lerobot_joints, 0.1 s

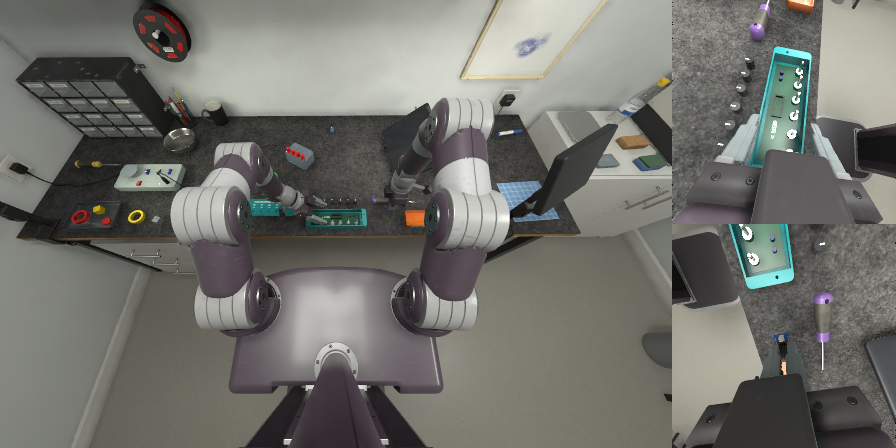R joints 4 39 27 95 2 19 -96, 442 -213 113, 1 1 -100, 100 1 1, 11. L joints 3 44 55 66 73 45 -159, 434 54 66, 2 -68 -73, -100 -1 -1, 68. Torso joints 751. Base. Head 0 64. Camera 5 0 855, 44 0 -90, 0 -100 0
{"right_j1.pos": 3.9, "right_j2.pos": 38.5, "right_j3.pos": 27.3, "right_j4.pos": 95.1, "right_j5.pos": 1.5, "right_j6.pos": 18.6, "right_j7.pos": -95.9, "right_grip.pos": 12, "left_j1.pos": 2.6, "left_j2.pos": 43.6, "left_j3.pos": 54.6, "left_j4.pos": 66.2, "left_j5.pos": 72.9, "left_j6.pos": 45.4, "left_j7.pos": -158.9, "left_grip.pos": 72, "t1.pos": 750.9, "forward.pos": 0.0, "left.pos": 0.0, "turn_left.pos": 0.0, "pan.pos": 0.0, "tilt.pos": 64.1}

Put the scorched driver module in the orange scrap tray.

{"right_j1.pos": 11.3, "right_j2.pos": 39.2, "right_j3.pos": 27.0, "right_j4.pos": 94.1, "right_j5.pos": 0.1, "right_j6.pos": 19.2, "right_j7.pos": -101.4, "right_grip.pos": 0, "left_j1.pos": 2.6, "left_j2.pos": 43.6, "left_j3.pos": 54.6, "left_j4.pos": 66.1, "left_j5.pos": 72.9, "left_j6.pos": 45.4, "left_j7.pos": -158.9, "left_grip.pos": 72, "t1.pos": 750.9, "forward.pos": -0.1, "left.pos": 0.0, "turn_left.pos": 0.0, "pan.pos": 0.0, "tilt.pos": 64.1}
